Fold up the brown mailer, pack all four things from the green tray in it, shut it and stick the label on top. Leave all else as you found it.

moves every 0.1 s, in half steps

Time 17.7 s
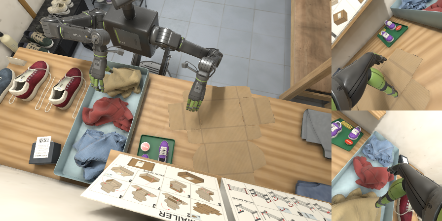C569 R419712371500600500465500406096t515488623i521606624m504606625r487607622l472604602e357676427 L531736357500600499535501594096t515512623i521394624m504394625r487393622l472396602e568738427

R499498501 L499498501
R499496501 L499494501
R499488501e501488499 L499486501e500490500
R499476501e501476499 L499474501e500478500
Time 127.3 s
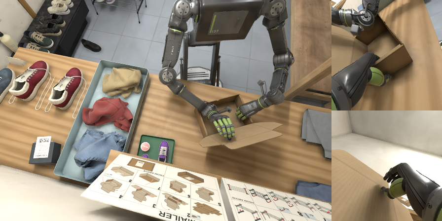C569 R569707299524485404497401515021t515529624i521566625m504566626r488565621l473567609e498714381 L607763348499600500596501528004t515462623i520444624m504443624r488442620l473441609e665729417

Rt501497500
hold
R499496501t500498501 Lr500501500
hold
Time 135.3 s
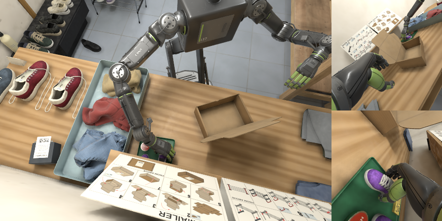C569 R492761287496594466599500488065t515507624i521587625m504587626r488587621l473587609e443687367 L652709370472591469562541567050t515485624i521421625m504421625r488420622l473419609e666718456

Rt500511500i500488500m500488500r500488500l500489500
Rt500510500i500488500m500487500r500488500l500489500
Rt500497500i500494500m500488500r500488500l500490500
Rt500503499i500498499m500501499r500497500l500499500
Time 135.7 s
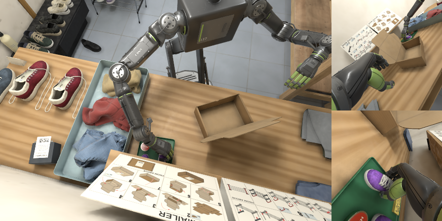C569 R492760287496594466599500488040t515516625i521572626m504570627r488568622l472568609e443687367 L652709370472591469562541567050t515485624i521421625m504421625r488420621l473419609e666718456

Rt501511498i500498499
Rt501518497i500497499m501503499r500504500
Rt501515498m500499499r500501500
R500498503t500514497i499490498m500494499r500498499l500497500
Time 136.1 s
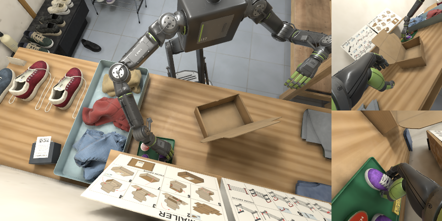C569 R492761287496594466599500488038t516520624i521575626m504573625r487571622l472571609e443687367 L652709370472591469562541567050t515485624i521421625m504421625r488420621l473419609e666718456

Rt500513498
Ri500489498
hold
R499490501
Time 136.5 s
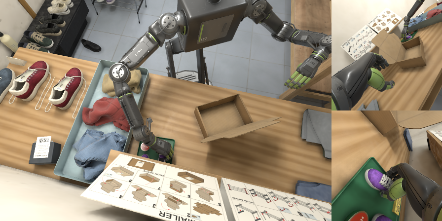C569 R492761287496594466599500488036t515520624i521573625m504571625r487569621l472568609e443687368 L652709370472591469562541567050t515485624i521421625m504421625r488420622l473419609e666718456

R500478503
R501456501e493478501
R500434503e489468502
R500412503e484462509
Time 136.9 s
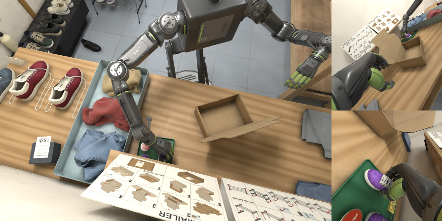C569 R492752287496594466599500488036t515520624i521572625m504570625r487569621l472568609e441683368 L652709369472591469562541567050t515485624i521421625m504421625r488420622l473419609e666718456

R500402506
R513416518500498500500
R536452543500494500500
R556478566500490500500
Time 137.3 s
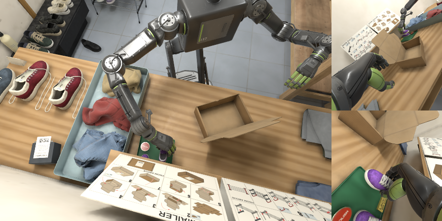C569 R496736291496594465599500490036t515520624i521572625m504570625r487569621l472568609e437677371 L652709370472591469562541567050t515485624i521421625m504421625r488420621l473419609e666718456

R563492578501490501500
R568496576500490500500
R570500577501488499500
R573500574501488499500
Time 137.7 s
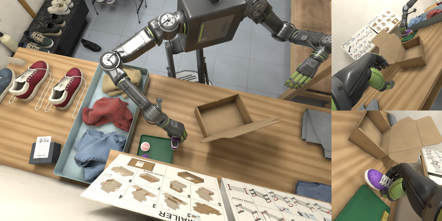C569 R510735307499594465600500498036t515520624i521572625m504570625r487569621l472568609e435676374 L652709370472591469562541567050t515485624i521421625m504421625r488420621l473419609e666718456

R578500570500488500500e511494485
R583498563500488500500
R584496559500488500500
R587498556501488499500
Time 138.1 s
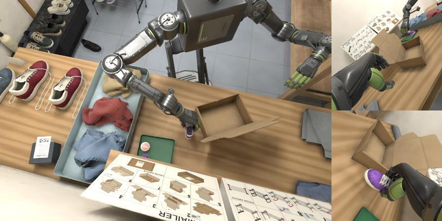C569 R528735321502594465600500507036t515520624i521572625m504570625r487569621l472568609e439676369 L652709370472591469562541567050t515485624i521421625m504421625r488420622l473419609e666718456

R588500551501488499500
R591498548500488500500
R592498544500490500500
R595498541500490500500
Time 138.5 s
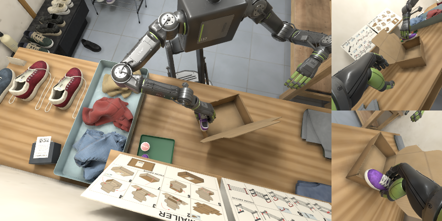C569 R549736331505594466599500515036t515520624i521572625m504570625r487569621l472568609e450679359 L652709370472591469562541567050t515485624i521421625m504421625r488420621l473419609e666718456

R594498537500490500500e578508450
R594496534500490500500
R596496530500490500500
R598498526499488499500
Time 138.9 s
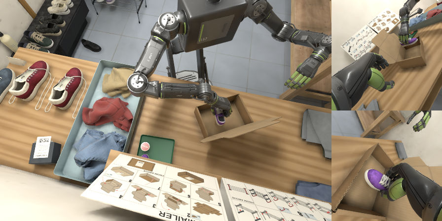C569 R570735338507594467597501523036t515520624i521572625m504570625r487569621l472568609e468682349 L652709370472591469562541567050t515485624i521421625m504421625r488420621l473419609e666718456

R598498520499488499500
R592498517500490497500
R579496513501492499500e580500485
R553496509
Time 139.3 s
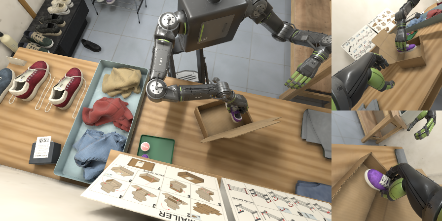C569 R591736342510594468595500530036t515520624i521572625m504570625r487569621l472568609e488683344 L652709370472591469562541567050t515485624i521421625m504421625r488420622l473419609e666718456

R522496504499498499500
hold
hold
hold
